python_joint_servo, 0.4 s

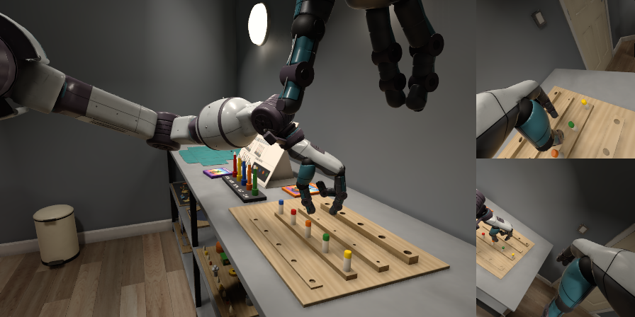R joints 42 108 -3 130 88 -61 44, 546 -409 406, 0 0 -100, 100 0 0, 119, tips 21 -14 152, 30 130 154, 6 130 155. L joints 87 24 -69 99 44 -70 36, 759 -98 127, 3 -2 -100, -84 55 -3, 16, tips 21 -33 153, 23 -83 155, 8 -54 93. Torso joints 464. Base. Camera 323 -657 415, 36 90 -23, 93 -37 -2
right.servo_j([0.730, 1.892, -0.060, 2.273, 1.535, -1.057, 0.760])
right.gripper.move(0.119)
right.move_thumb(0.021, -0.014, 0.152)
right.move_index(0.030, 0.130, 0.154)
right.move_middle(0.006, 0.130, 0.155)
left.servo_j([1.519, 0.421, -1.200, 1.723, 0.766, -1.216, 0.624])
left.gripper.move(0.016)
left.move_thumb(0.021, -0.033, 0.153)
left.move_index(0.023, -0.083, 0.155)
left.move_middle(0.008, -0.054, 0.093)
torso.move(0.464)
base.move(0.000, 0.000, 0.000)

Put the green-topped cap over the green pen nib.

right.servo_j([0.735, 1.890, -0.064, 2.272, 1.537, -1.056, 0.758])
left.servo_j([1.493, 0.379, -1.218, 1.689, 0.715, -1.194, 0.641])
left.move_thumb(0.021, -0.032, 0.153)
left.move_index(0.023, -0.084, 0.155)
left.move_middle(0.008, -0.054, 0.092)
